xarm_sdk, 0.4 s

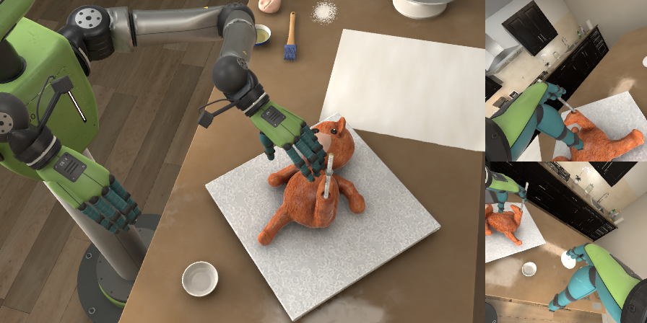R 445 -130 421, 0 0 -100, 100 8 0, 96, tips 15 -12 123, 21 106 124, 4 106 125, -13 107 122, -28 104 102. L 637 167 280, 34 -5 -94, -93 15 -34, 96, tips 15 12 123, 21 -106 124, 4 -107 125, -12 -107 122, -28 -104 102. Camera 917 -314 1183, -35 41 -84, 83 55 -8
right.set_servo_cartesian([444.6, -129.6, 421.2, -180.0, -0.1, 94.6])
right.set_gripper_position(850)
right.move_thumb(14.9, -12.0, 123.1)
right.move_index(21.1, 105.6, 124.2)
right.move_middle(3.9, 106.3, 125.3)
right.move_ring(-12.6, 106.7, 121.6)
right.move_little(-28.1, 104.3, 102.2)
left.set_servo_cartesian([637.1, 166.7, 280.5, -160.0, 0.3, -99.3])
left.set_gripper_position(850)
left.move_thumb(15.1, 12.3, 123.0)
left.move_index(21.5, -106.3, 124.0)
left.move_middle(4.4, -106.8, 125.2)
left.move_ring(-12.4, -106.8, 121.8)
left.move_little(-28.1, -104.4, 102.2)

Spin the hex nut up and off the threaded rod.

right.set_servo_cartesian([444.1, -127.8, 421.6, -180.0, 0.0, 94.7])
left.set_servo_cartesian([649.6, 190.8, 281.1, -160.1, 0.2, -99.4])
left.move_thumb(15.0, 11.9, 123.1)
left.move_index(21.1, -105.8, 124.5)
left.move_middle(3.8, -106.8, 125.0)
left.move_ring(-12.6, -106.9, 121.5)
left.move_little(-28.2, -104.3, 102.2)
